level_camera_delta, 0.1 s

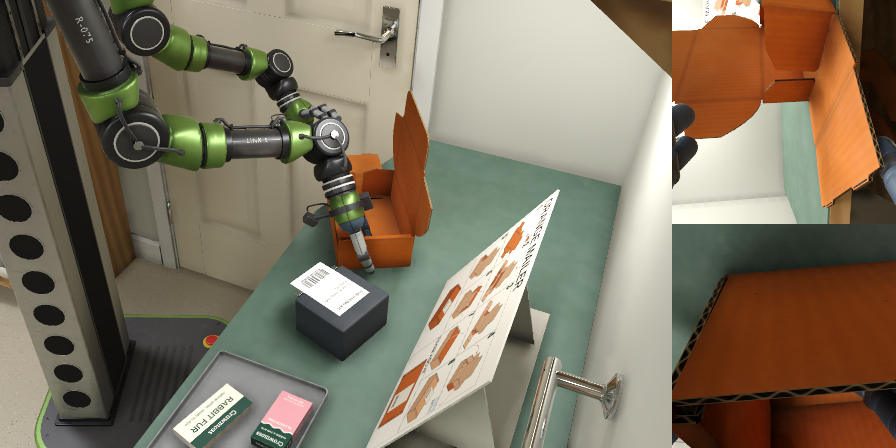R 76 885 1026, 34 94 6, -13 -2 99, 69, tips 0 -44 145, 12 42 146, -12 43 146. L 6 844 1352, 62 12 -77, -2 99 14, 115, tips 0 66 146, 12 -66 147, -12 -66 147. Base. Camera 908, 1 62 78, 100 -2 0

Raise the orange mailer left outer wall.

R499508499497500500502t500500500i500503502m500500500 L505480491500500500503t500502499i500499499m500498499 B500500500
